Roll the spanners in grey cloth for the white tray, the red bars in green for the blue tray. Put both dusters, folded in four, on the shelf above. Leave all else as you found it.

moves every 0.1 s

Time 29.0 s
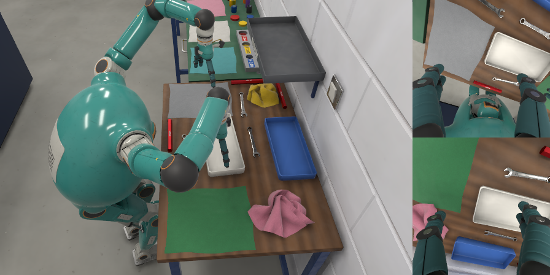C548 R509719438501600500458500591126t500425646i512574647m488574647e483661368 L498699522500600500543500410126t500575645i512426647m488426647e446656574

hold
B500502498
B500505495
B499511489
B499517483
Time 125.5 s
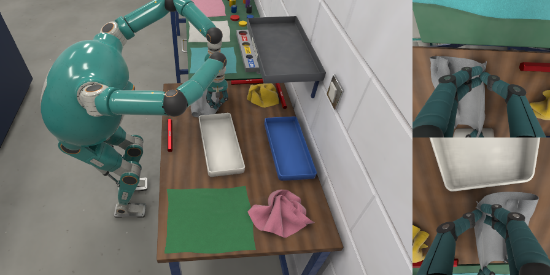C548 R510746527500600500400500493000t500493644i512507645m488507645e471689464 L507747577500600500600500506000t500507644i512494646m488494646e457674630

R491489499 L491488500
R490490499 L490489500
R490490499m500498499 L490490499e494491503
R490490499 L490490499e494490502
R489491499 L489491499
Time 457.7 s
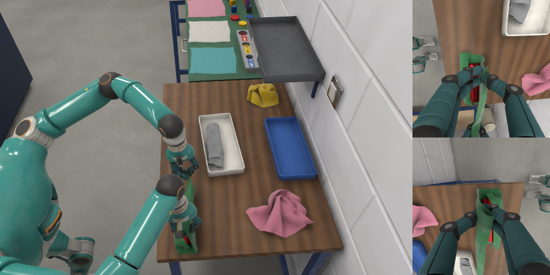C548 R485731365514599501401514494000t500493646i512503647m488505648e436691304 L482725415514599501599486507000t500507647i512495648m488495648e420671466

R485505499 L480505498
R485505499 L479506498
R485506499 L480508498
R485508499e497500490 L481509499
R485509499 L481511499e495498508
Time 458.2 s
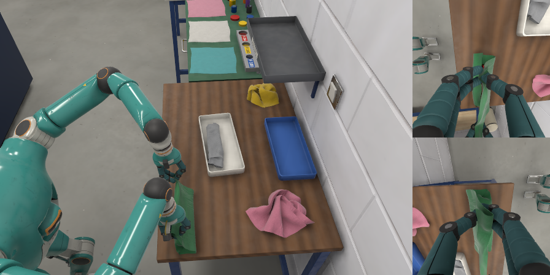C548 R477734364515599501401515494000t500493646i512503647m488505648e435692299 L471729414514599501599486507000t500507647i512495648m488495648e417670472

R486509499 L482512499
R487510499500500501500 L483512499
R488511499 L484513500
R489511499500500500500 L487513500
R491511499500500499500 L489513500500500500500
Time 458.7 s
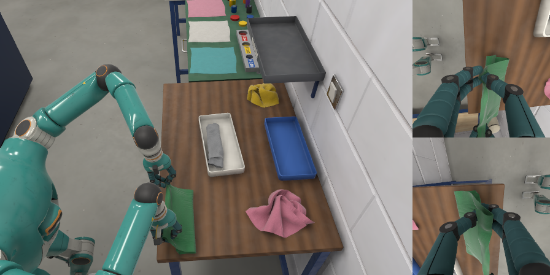C548 R470740364515599501401515494000t500493646i512503647m488505648e434694296 L463736413514599501599485507000t500507647i512495648m488495648e415670476

R492511499 L490514500500500499500
R492511499500500499500 L491515499
R493512499500500498500 L491515499500500499500
R494512499 L492515500500500498500
R495511499500500499500 L494514500
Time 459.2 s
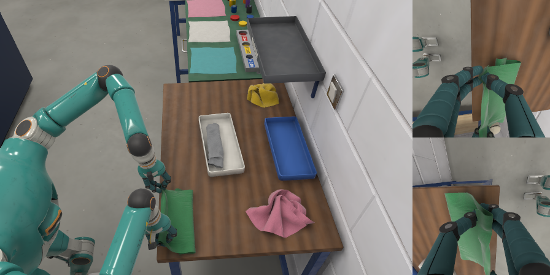C548 R467746364517599501402517494000t500493646i512503647m488505648e434697293 L458744413517598501598483507000t500507647i512495648m488495648e415672478

R496509499500500499500 L495513500500500499500
R497509499500500498500 L497513500500500498500
R498509500 L497512500
R498508500500500499500 L498511500501500498500e501500499
R498507500501500499500 L498511501e501500499
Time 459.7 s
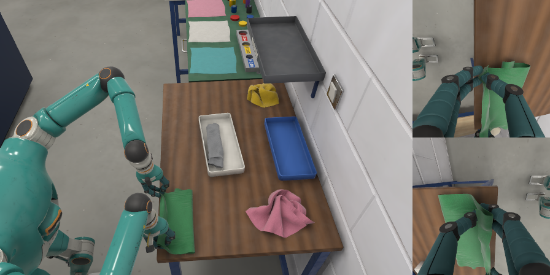C548 R466751364520598501402520494000t500493646i512503647m488505648e433700292 L457751413520598502598479506000t500507647i512495648m488495648e415674478

R499504499 L499506500500500499500
R500501499500500499500
R500500500
L500500501
Ri500494497 Li500509496
Rt500507497i500497498m500495497 L499501500t500493496i500506497m500506497
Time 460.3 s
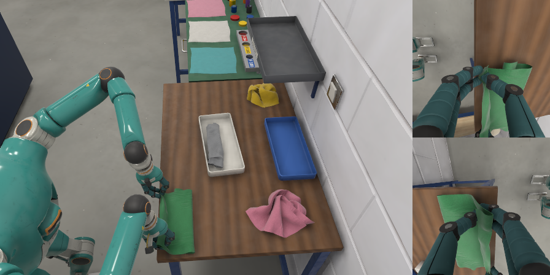C548 R465751364521598501402521494000t500493646i512503647m488505648e433700291 L456752413521598501598479506000t500507647i512495648m488495648e416674478

R499501500t500502498i500501499m500498498 L499502500t500497498i500502498m500502498
R498502499t500493499i500509500m500507499 L498502500t500506499i500492499m500492499
R497502499t500497499i500504500m500502499 L497501500t500501499i500497499m500497499
R497501500t500489500i500512500m500510500 L497501500t500510499i500489499m500489499
R497501500t500496500i500505500m500504500 L497501500t500504500i500496500m500496500
